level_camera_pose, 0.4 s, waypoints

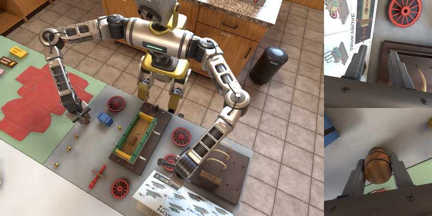R -416 936 426, 0 100 0, -68 0 -74, 38. L 93 809 113, 0 100 1, 52 -1 85, 36. Base. Camera 953, 2 88 48, 100 -2 0
R396734357500600500432500426038 L523702278500600501552499585036 B500500500

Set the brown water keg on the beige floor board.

R401718355500600500435500424030
